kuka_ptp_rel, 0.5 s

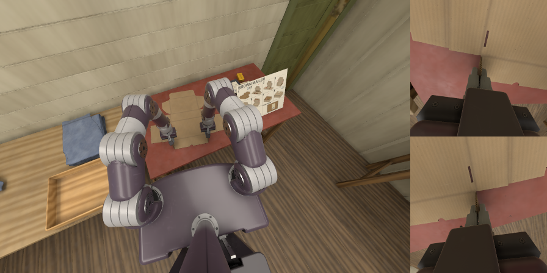R joints -7 54 33 79 0 14 8, 446 -142 59, 0 0 -100, -3 -100 0, 7. L joints -12 58 29 78 0 15 9, 455 107 57, 0 0 -100, -3 -100 0, 7. Torso joints 850. Base. Camera 6 -16 906, 44 -11 -89, -24 -97 0

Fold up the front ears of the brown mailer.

R: PTP_REL {A1 -3.34, A2 -6.03, A3 6.40, A4 9.77, A5 0.52, A6 -10.02, A7 1.99}
R: GRIP(0.0)
L: PTP_REL {A1 0.01, A2 -7.55, A3 7.92, A4 11.34, A5 3.32, A6 -11.95, A7 -2.49}
L: GRIP(0.0)
